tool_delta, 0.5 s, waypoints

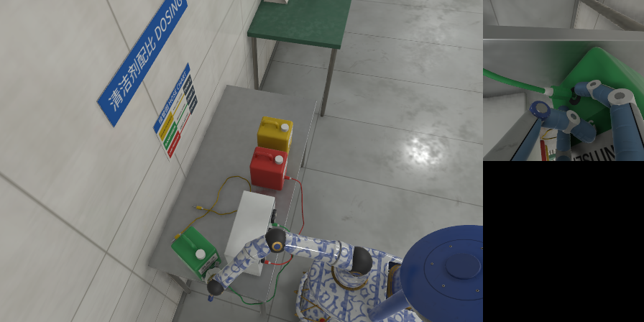R -261 1700 423, -17 88 44, -70 -42 57, 37, tips 0 28 102, 21 13 145, -23 13 147. Base. Camera 2559, -6 85 53, 100 8 0

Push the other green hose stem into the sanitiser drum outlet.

R500471497490501499502t500500499i502501502m499499500 B500500500
